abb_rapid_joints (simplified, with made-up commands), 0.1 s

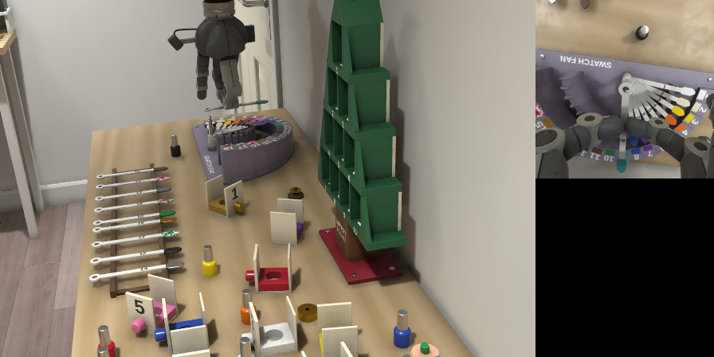R joints -15 70 -25 47 3 79 -90, 801 62 98, -1 0 -100, 45 89 -1, 1, tips 0 -14 158, 30 106 171, 0 10 160, -30 106 171. Torso joints 817. Camera -6 -944 513, 61 68 -41, 72 -69 -6
MoveAbsJ [-14.6,70.2,-24.6,47.3,2.6,79.0,-90.4], v10, fine, tool0;
g_MoveTo 0.9;
Set_thumb [0.0,-13.7,157.7];
Set_index [30.3,105.8,171.1];
Set_middle [0.0,10.5,160.1];
Set_ring [-30.3,105.8,171.1];
Set_torso [816.6];

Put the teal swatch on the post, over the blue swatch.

MoveAbsJ [-14.2,71.3,-24.2,46.5,3.2,77.8,-89.9], v80, fine, tool0;
g_MoveTo 0.0;
Set_thumb [0.0,-12.4,156.9];
Set_index [30.3,105.6,171.2];
Set_middle [0.0,7.1,158.5];
Set_ring [-30.3,106.4,170.3];
